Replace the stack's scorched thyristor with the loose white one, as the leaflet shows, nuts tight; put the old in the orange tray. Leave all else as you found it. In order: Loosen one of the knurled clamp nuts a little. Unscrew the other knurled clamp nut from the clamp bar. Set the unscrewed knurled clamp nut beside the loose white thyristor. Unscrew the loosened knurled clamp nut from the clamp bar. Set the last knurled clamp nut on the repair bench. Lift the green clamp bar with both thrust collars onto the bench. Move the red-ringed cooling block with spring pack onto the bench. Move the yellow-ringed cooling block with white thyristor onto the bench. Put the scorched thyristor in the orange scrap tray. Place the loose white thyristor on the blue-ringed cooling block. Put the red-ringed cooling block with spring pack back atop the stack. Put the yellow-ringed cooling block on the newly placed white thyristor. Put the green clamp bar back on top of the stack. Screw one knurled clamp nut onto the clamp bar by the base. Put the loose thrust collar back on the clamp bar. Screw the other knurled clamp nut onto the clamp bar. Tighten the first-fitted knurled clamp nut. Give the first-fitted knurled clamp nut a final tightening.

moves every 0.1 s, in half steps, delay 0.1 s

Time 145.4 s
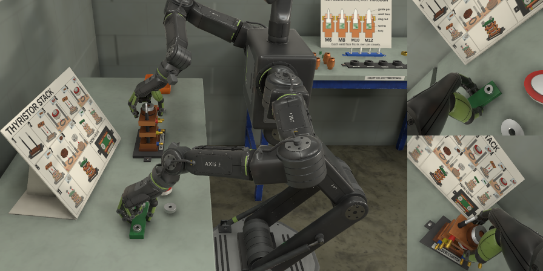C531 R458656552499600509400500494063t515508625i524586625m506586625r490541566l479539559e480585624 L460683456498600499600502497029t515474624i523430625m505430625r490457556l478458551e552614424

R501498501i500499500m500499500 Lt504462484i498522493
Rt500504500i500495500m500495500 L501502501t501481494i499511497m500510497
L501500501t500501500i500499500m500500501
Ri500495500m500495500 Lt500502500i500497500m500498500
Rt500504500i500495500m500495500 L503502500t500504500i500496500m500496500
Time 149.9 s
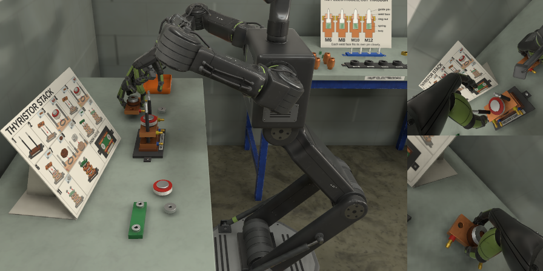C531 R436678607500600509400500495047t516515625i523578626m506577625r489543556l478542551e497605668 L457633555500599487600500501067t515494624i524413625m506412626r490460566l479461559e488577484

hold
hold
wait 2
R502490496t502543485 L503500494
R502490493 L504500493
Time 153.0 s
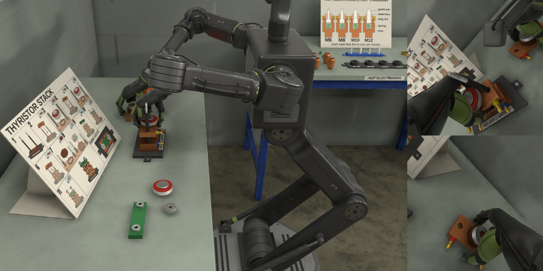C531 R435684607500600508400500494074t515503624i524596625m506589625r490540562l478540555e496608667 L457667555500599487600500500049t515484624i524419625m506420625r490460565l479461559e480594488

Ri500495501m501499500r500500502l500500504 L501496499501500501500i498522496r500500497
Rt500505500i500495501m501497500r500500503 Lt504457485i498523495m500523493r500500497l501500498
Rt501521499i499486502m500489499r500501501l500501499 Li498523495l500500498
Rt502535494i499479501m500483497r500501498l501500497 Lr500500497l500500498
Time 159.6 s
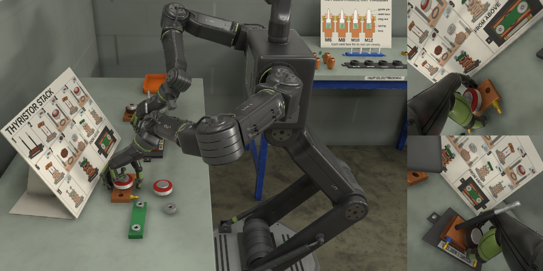C531 R457673552499599516400500497052t515512624i524579626m506579625r490540566l479539560e477593616 L444683491498598483600502499072t515497624i523409625m507410625r490459559l478460553e511612438

Rt502528495i499490498m500490497r500500497l500500498 Lt500497500l500499504
Rt504543488i498483496m500484495 Li500502500r500501506l501501505
Rt504544486i498480495m499481494r500500497l500500497 Li500506501
Rt504544485i498477494m499478493r500500497 Li500508501
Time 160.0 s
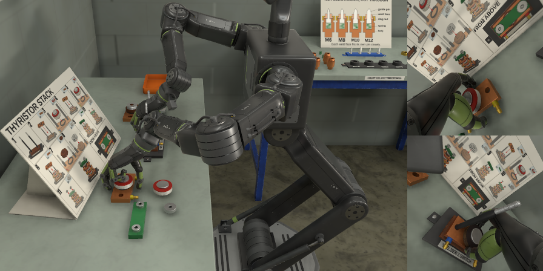C531 R458673552499599516400500497047t515516624i524577625m506578625r490540563l479540557e477593616 L444683491498598483600502499073t515496624i523403625m507412626r490460566l479461559e511612438

Rr500500497l501501498
R501494501r500500497l501501498 Lt500499501i500506501
R501478501r500500497l500501498 Li500506500
R501456501 L504498502
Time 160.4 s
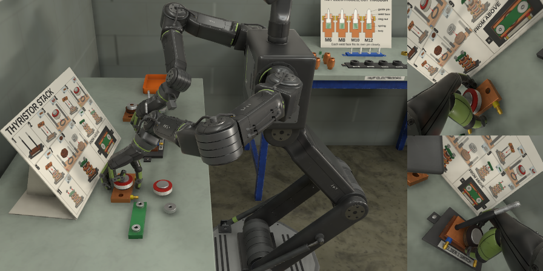C531 R457672552500599516400500497046t515516624i524577625m506578625r491540560l479541555e477592616 L444683491498598483600502499070t515495624i523408625m507412626r490460566l479461559e511612438

R501432501r500501497l500500498e507482504 L504482502e501486499
R504412502e518446513 L504460502t501486500i500505501m500507499r500500498l500500499e506478497
R503404503l500501498 L507428502500496500500t502472497i500511501m499514498r500500497l500500497e510470496
R503404503 L520412500500490500500t500502500i501500500m500499500r499500500l500500501e514464495
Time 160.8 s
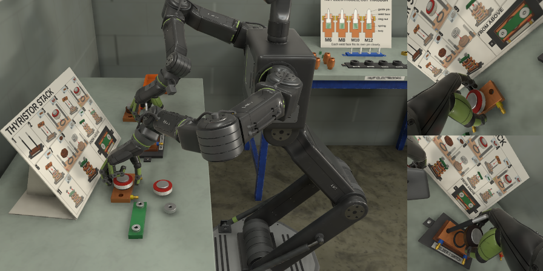C531 R457656552499599516400500497046t515516624i524577625m506578625r491541557l479541552e480582619 L445675491499599483600501500051t516483625i523415626m506418625r490460565l479461558e512608437

R504410502r499501499l500501498 L540418501500480500500t499512499m500494500r500500501l500500501e516470493
R501416501 L557440498500472500500t499518500r500500502e513480496
R501424501 L565464499501466499500t500507500m500497500
R501432507r500502499 L568482499501464499500
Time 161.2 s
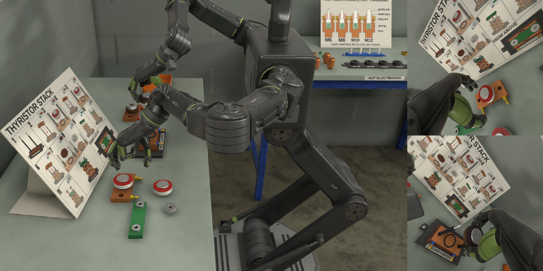C531 R458638552499599516400500497046t515516624i524577625m506578625r490542556l478542551e485574621 L455662490502599484598502519067t515494624i524412625m506412625r490460566l478461559e516603435

R501444533 L568492499501464499500
R499458565 L567498497501464499500
R498476593 L564514500500464497500
R496492612 L559532501499468499500e484508507
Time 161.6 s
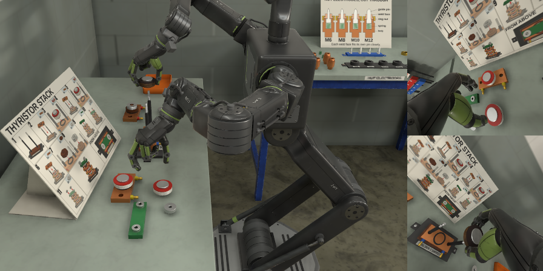C531 R457630564499599516400500497046t515516624i524577625m506578625r490543556l478542551e489572634 L469662489506599486590501544067t515494625i524412625m506412625r490460566l478461559e515603435

R496498617 L540542501499480499500
R496498614 L517540500
R497498613 L506526500
R497498613e561532599 L503508500500498500500
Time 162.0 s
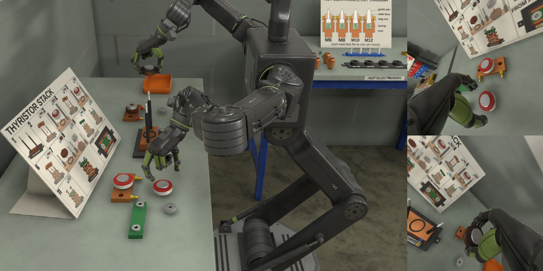C531 R456630588499599515400500497046t515516624i524577625m506578625r490543556l478542551e498577657 L474670489508599487586500552067t515494625i524412625m506412625r490460566l478461559e513606436

R496498614e569536595
R497498616e572544586 L503498503500500500500
R497500613e573548579
R496500614e575548567
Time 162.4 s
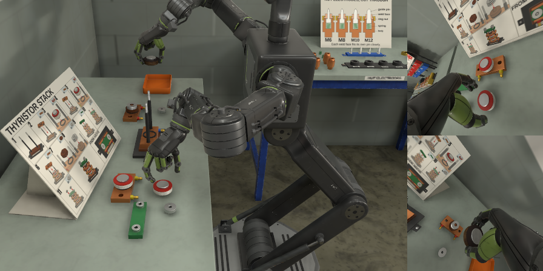C531 R455630610499599515400500497046t515516624i524577625m506578625r490543556l478542551e510584672 L474671489508599487585500552067t515494625i524412625m506412625r490460566l478461559e513607436

R496498614
R497498613 L501498499
R497498613
R497502613
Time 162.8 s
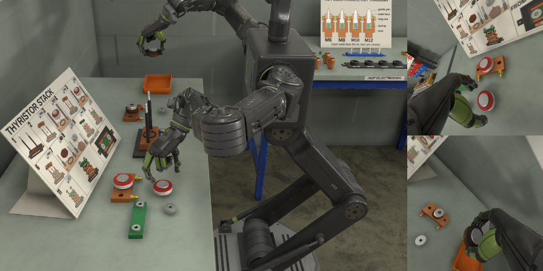C531 R454631637500599515400500497046t515516624i524577625m506578625r490543556l478542551e529598687 L474671489508599487585500552067t515494625i524412625m506412625r490460566l478461559e513606437

R496512612
R498524607
R498542599
R499560592t504543484i497482496m501477492
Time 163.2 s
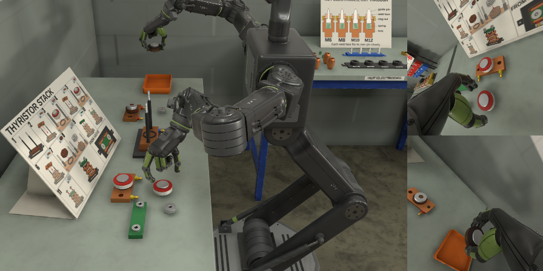C531 R453637661500599515400500497044t515517624i525573625m505578625r490543556l478542551e542608691 L474670489508599487585500552067t515494625i524412625m506412625r490460566l478461559e513606437

R500576572
R500590558
R499596537
R499598523
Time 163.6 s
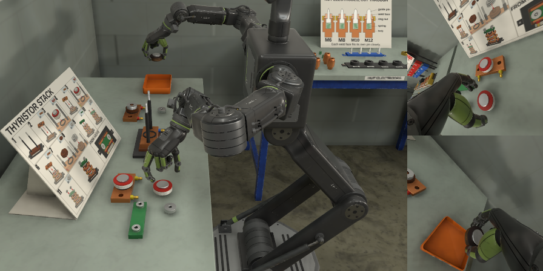C531 R452656674500599515400501497044t515517624i525573625m505578625r490543556l478542551e549613692 L474670490508599487585500552067t515494625i524412625m506412625r490460566l478461559e513606437

R503582509
R503556500
R502528496
hold
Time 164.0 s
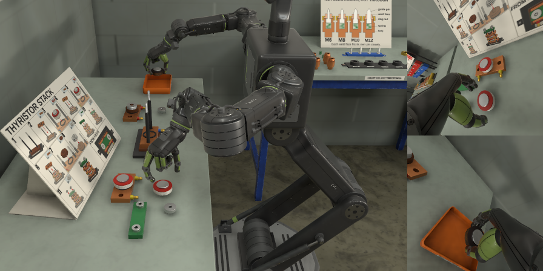C531 R452669676500599515400500497044t515517624i525573625m505578625r490543556l478542551e550614692 L474670490508599487585500552067t515494625i524412625m506412625r490460566l478461559e513606437

hold
hold
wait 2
R499492496 L502500496
hold
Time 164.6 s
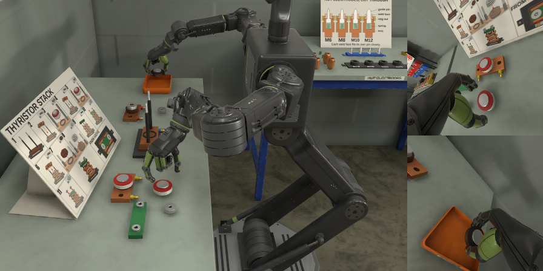C531 R452670675500599515400500497044t515517624i525573625m505578625r490543556l478542551e549614692 L474670489508599487585500552067t515494625i524412625m506412625r490460566l478461559e513607436

L502500496
R503496497
hold
R503498497 L501500499
R503514494499500501500 L496508498
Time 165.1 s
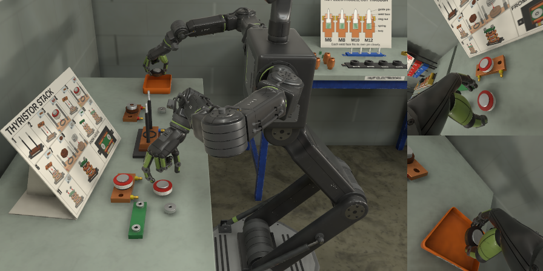C531 R452669675500599515400500497044t515517624i525573625m505578625r490543556l478542551e549614692 L474671489508599487585500552067t515494625i524412625m506412625r490460566l478461559e513607436

R503534492 L490520498
R503546492497498503500 L492536497
R503546492 L497546497
R503534494499500501500 L500542497
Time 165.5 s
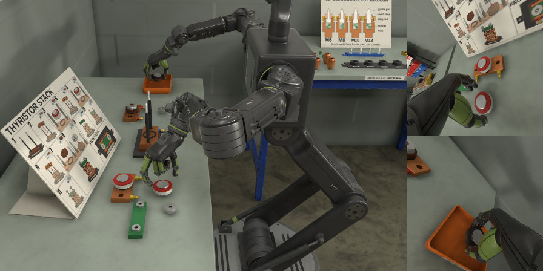C531 R452678674498599513400499496044t515517624i525573625m505578625r490543556l478542551e548614692 L473677489508599487585500552067t515494625i524412625m506412625r490460566l478461559e512610437

R503522497 L501530499
R503510497 L503516497
hold
R501504499500500500500
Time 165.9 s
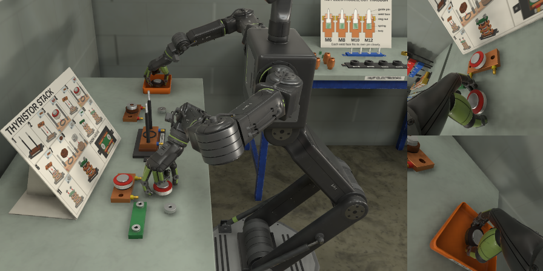C531 R452682673498599513400498496044t515517624i525573625m505579625r490543556l478542551e548614692 L473682489508599487585500552067t515494625i524412625m506412625r490460566l478461559e511612438

hold
L500498500
hold
L499498501
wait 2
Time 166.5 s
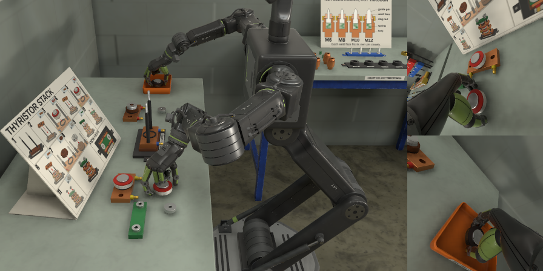C531 R452681673498599513400498496044t515517624i525573625m505579625r490543556l478542551e548614692 L473682489508599487585500552067t515494625i524412625m506412625r490460566l478461559e511612438

R504502499
hold
L500498500
R503504500t502525494i497490498m501486497 Lt500497500i500505500m500505500
R503502500t500502500i500499500m500499500
Rt500498500i500502500m500502500 Lt500497500i500505500m500505500
Rt500497500i500504500m500504500 Lt500497500i500505500m500505500
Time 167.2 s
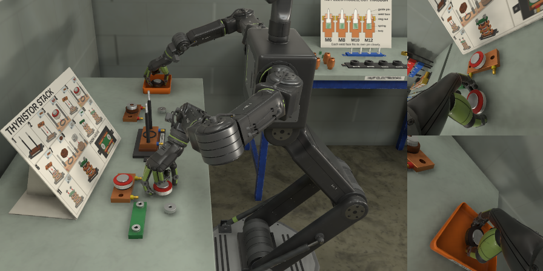C531 R452681673497599513400498496047t514515624i525574625m505580626r490543556l478542551e548614692 L472682489508599487585500552060t515492625i524417625m506416625r490460566l478461559e511612438

Rt501490500i500509500m500508500r500499502l500499501 Lt500497500i500505500m500505500
Rt501489500i499512500m501510500r500498504l500499503 Lt500497500i500505500m500505500
Rt501494500i499507500m501507500r500496505l501498506 Lt500496500i500505500m500501500
Rt501500500r500498506l500499504 Lt500496500i500505500m500499500
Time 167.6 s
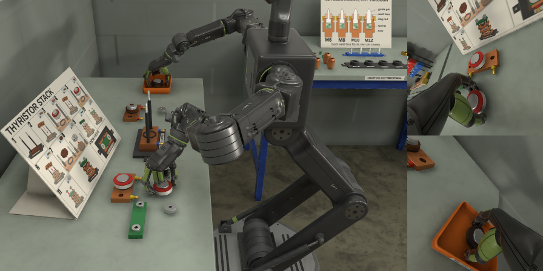C531 R453682673498599513400498496065t515506624i524585625m506587626r490542558l478541553e548614692 L472682489508599487585500552052t515489625i524422625m506421625r490460566l478461559e511612438

R501488499t500502500m501503499r500500504 Lt500496500i500505500
R500470497t500502500m500503499r500501503l500500502 Lt500487499i499507499m500507499r500500499
R499446493r500500502 Lt502471494i498514497m500516496r500500497l501500498
R497422486m500498500r500500502 Lt504457486i497522494m499522493
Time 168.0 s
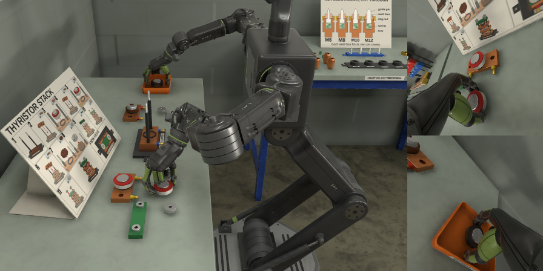C531 R452678673498599513400498496065t515508624i524586625m506590625r490541564l478540557e549614692 L472682489508599487585500552048t515486625i524425626m506422625r490460566l479461559e511612438

R494414467m500495500r500500502l500500502 Lr500500497l501499497
R486428436499498499500 Lt504456484i497525493m499523492r500500497
R478454413 Lt504457485r500500497l500500498
R473478402 Li498525493r500500497l500500498
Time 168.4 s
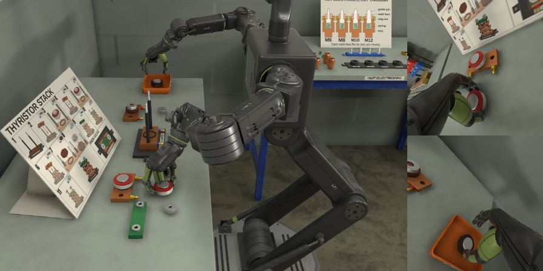C531 R450663664498599512400498496063t515508624i524586625m506586625r490540566l478540559e543612691 L473682489508599487585500552045t516484624i523425625m505423625r490460562l479460556e511612438

R473492396499500499500l501499501e423474483 L499490499
R474498395497498500500e420470477 L499470499t502462488i498521494m500520494r500499497l500499498
R474496398497498500500 L501442499t501468492i498518496m500517496l500499498
R475498396 L503414500t502466491i498519496m500518495r500499497l500499498e514458492
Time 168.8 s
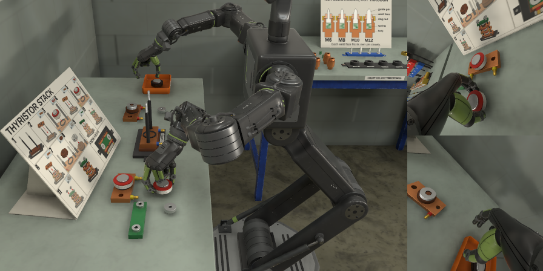C531 R445661645498599512400499495062t515508624i524586625m506586625r490540566l479539560e530608688 L472680489508599487585500552045t516485625i524425625m506423625r490460559l479460554e511611438

R477498398 L501396501t503462489i498521495m500520494l500499498e513448499
R475498396497498500500 L500388506t503458486i497523494m500522493r499499499e511450497
R474500398 L498390513500502500500t503456484i497524493m500523492l500499499e504452507
R477504403 L495394527500506500500r499498499e491448517
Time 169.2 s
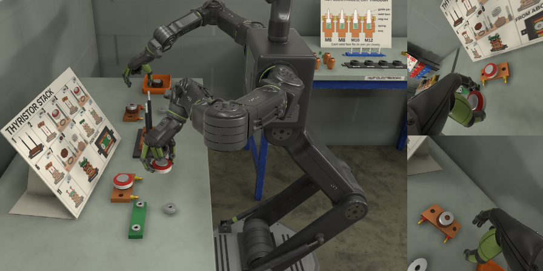C531 R438661620499599510400500494062t515508624i524586625m506586625r490540566l479539560e507602676 L472657490508599487585500552045t515485625i524426626m506423626r490459557l478459551e514599437

R481514422497498500500 L491402542499510499500e480438531
R490528457 L486412561499514499500e472422546
R499534487 L483428580500518500500e468418559
L479444594500520500500e460430568
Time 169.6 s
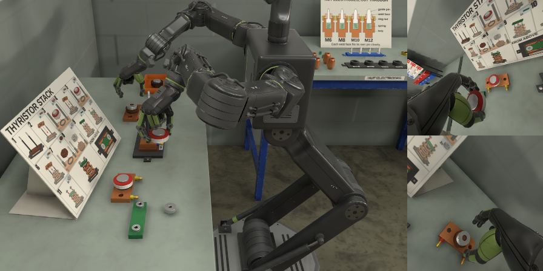C531 R435666606499600509400500493062t515508624i524586625m506586625r490540566l479539560e499603669 L469637500507599486590500545045t514485624i524426626m507423626r490457556l478458551e509584446

L479464600500522500500e453452573
R503498500 L476478603500524500500t505456485e449470577
R501498499 L476490603501524501500e449480579
L478496604501524501500e452488580
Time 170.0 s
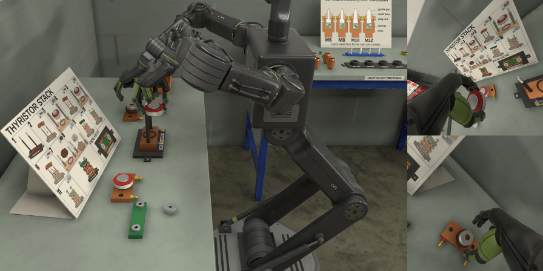C531 R435668606499600509400500493062t515508624i524586625m506586625r490540566l479539560e499603669 L465631519505599485595500531045t514485624i524426625m507423626r490457556l478458551e501577458

L476496606501524501500e456492581
L476498606500524500500e461498581
L478506599501522501500e466504577
L483524580501520501500e470514564
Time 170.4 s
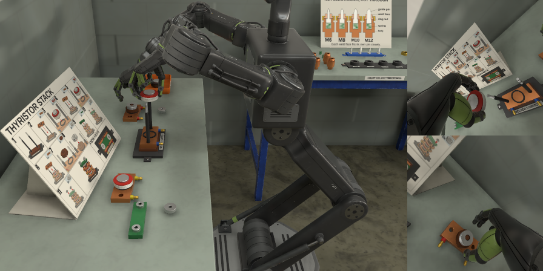C531 R435668606499600509400500493062t515508624i524586625m506586625r490540566l479539560e499603669 L460631542502599484599500514045t515485624i524426625m507423626r490457556l478458551e492575476

L489544555501514501500e474524545
L495566524e477534525
L500576503e477546508
L503578494e476556504
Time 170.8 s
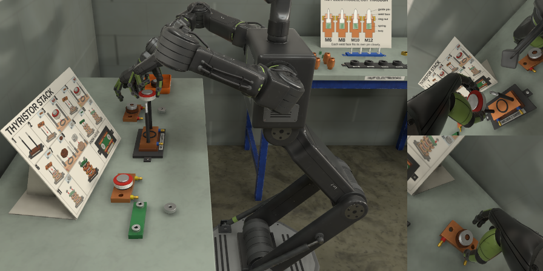C531 R435668607499600509400500493062t515508624i524586625m506586625r490540566l479539560e499603669 L457643555501599484600500504045t515485624i524426625m507423626r490457556l478458551e485582487

L503578497e479550504
L503578497t506456485m498523492e483544508
L503570497e487536507
L503554497
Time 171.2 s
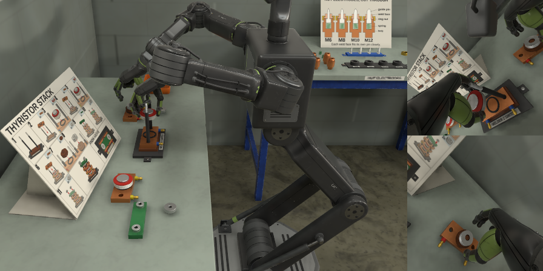C531 R435668606499600509400500493062t515508624i524586625m506586625r490540566l479539560e499603669 L457660555501599484600500504045t516485624i524426626m506423626r490457556l478458551e481592489

L503534500500502500500
L501512499
hold
hold
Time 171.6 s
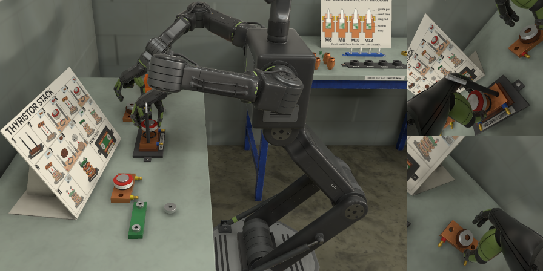C531 R435668607499600509400500493062t515508624i524586625m506586625r490540566l479539560e499603669 L457667555501599484600500503045t517485624i524426625m505424626r490457556l478458551e480595489

Lt502456485
hold
hold
L504496496
R503500497
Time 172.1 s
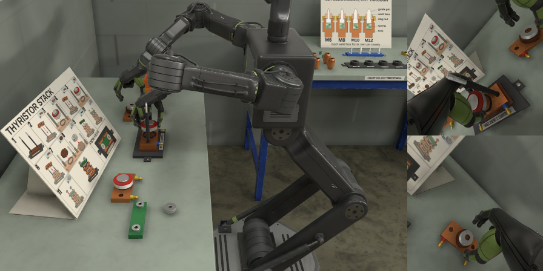C531 R435668606499600509400500493062t515508624i524586625m506586625r490540566l479539560e499603669 L457667555501599484600500503045t517485624i524426625m505424626r490457556l478458551e480595489

Lt501456485
hold
hold
R501514499500502500500t500499500i500501500m500501500 L501510504499498501500
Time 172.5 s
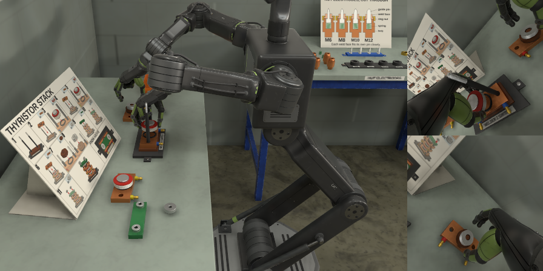C531 R435668606499600509400500493062t515508624i524586625m506586625r490540566l479539560e499603669 L457667554500599484600500503045t515485624i524426625m505424626r490457556l478458551e480594489

R501532499500504500500 L501522507
R500550500503506500500 L501524504497500500500
R500560500503508500500 L501516501
R501552499 L501508499
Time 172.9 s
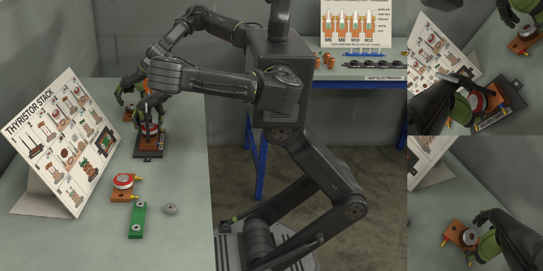C531 R434676607500600509400500497064t515508624i524586625m506587625r490540566l479539560e496608667 L457671556500599483600500504045t515485624i524426625m505424626r490457556l478458551e479598492

R503536497
R503518500
hold
hold
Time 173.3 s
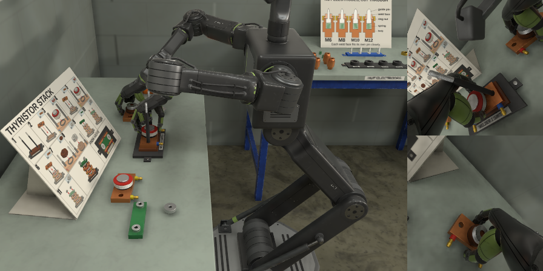C531 R434683606500600509400500498064t515508624i524586625m506587625r490540566l479539560e495610667 L457672555500599483600500504045t515485624i524426625m505424626r490457556l478458551e479598492

hold
Rt500506500i500494500m500495500 Lt501465491i498518496m501517495
R500498497499502499500 Lt500488499i499506499m500506499
Ri500494500 Lt500501500i500499500m500499500
R503498497500500500500t500504500i500495500m500496500 L501498499t501503500i500497500m499497500
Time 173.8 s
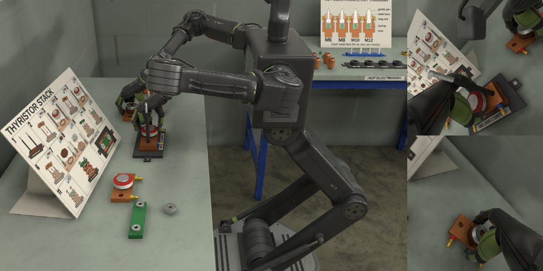C531 R434683606500600509400500498056t515512624i524583625m506583625r490540566l479539560e495611667 L457672555500599483600500504046t515486625i524426626m506423626r490457556l478458551e479598492

Rt500504500i500495500m500496500 Lt501504500i500495500m500495500
Ri500500501m500496500 Lt501512499i500486500m500486499r500502504l501502503
Rt500507500i499496500l500500499 Lt500508499i500488499m501489499r500501504l500501503
Rt501524496i499487499m500489498r500500498l500500498 L503496500t500504500i500493500m501495500r500502507l500501504
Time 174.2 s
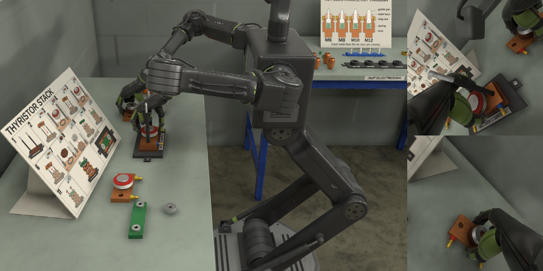C531 R434683606500600509400500498051t515514624i524581626m506580625r490540566l479539560e495611667 L457672555500599483600500504065t516495624i524415626m505413626r490459558l478459552e479598492

Rt503539489i498479496m499482495r500500497l501500497 L503484500t500499500m501501500l500501502
Rt504542486i498477495m499479494 L501464499t500498500m500502500r500500504l501502504
Rt504543484i498475494m499478493r500500497l501501497 L501440499i500501500r500500502
Rr500500497 L501420499m500501500r500500502l501501504e514450489
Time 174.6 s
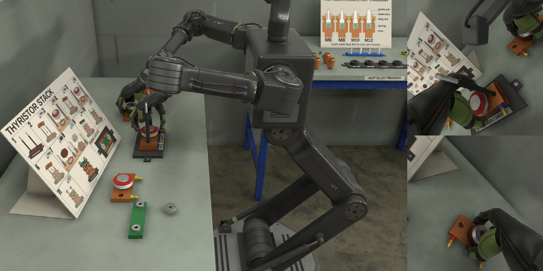C531 R434683606500600509400500498048t515517624i523580625m506579625r490540563l479539557e495611667 L457667556500599483600500504068t515495624i524412626m506411625r490459564l478461557e480594491

Rm500478493l500500498 L501410499r500500502l500500502
Rr500500497l500500498 L501406499
L501404499
R501494499r500501497l500501498 L502408493
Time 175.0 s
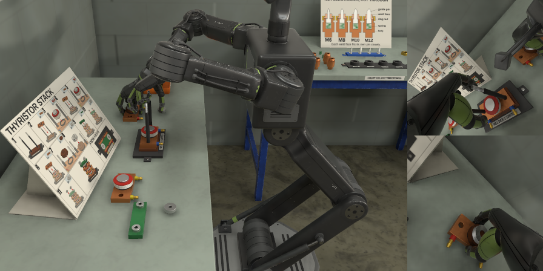C531 R434683606500600509400500499047t515517624i524579625m507579625r491540560l479540554e495611667 L457648556500599483600500504067t515495624i524412626m506412625r490459566l478461559e484584489

R501478499 L496414473l501500500
R501456499 L491428447501500499500e528472445
R500418494r499501498l500501499 L488456421503500500500e531488423
R502388493 L487484402503502500500e533508407
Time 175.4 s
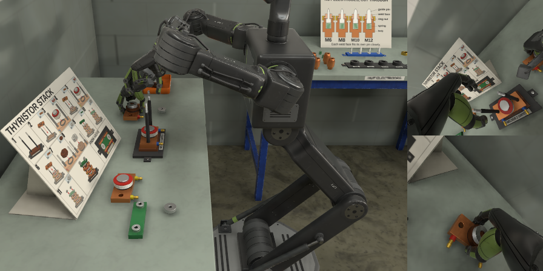C531 R435681607501600509400501499048t515517624i524579625m507579625r491541558l479540552e496609667 L455633551501599483600500504067t515495624i524412626m506412625r490459566l479461559e488578482

R503380494 L484498394503502500500e536522405
R502382496 L483500395e542526408
R501384499r500501499l500501499 L481502396503502500500e546530415
R500384500499500501500 L481504399
